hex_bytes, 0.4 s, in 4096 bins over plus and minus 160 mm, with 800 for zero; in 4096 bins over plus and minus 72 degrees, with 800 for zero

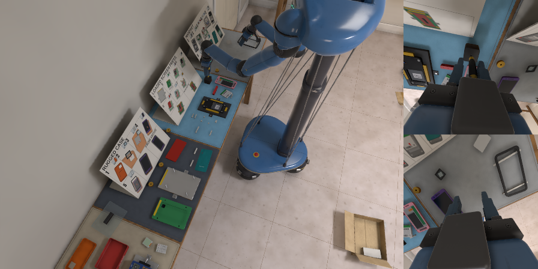R 243 1373 1611, -27 93 24, 65 -1 76, 50. L -17 1419 1374, 0 100 0, 37 0 93, 34. Base. Camera 1518, -3 85 52, 100 4 0

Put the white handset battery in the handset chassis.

80080080080080080078F7F07FB5D57FA811815A46800800800
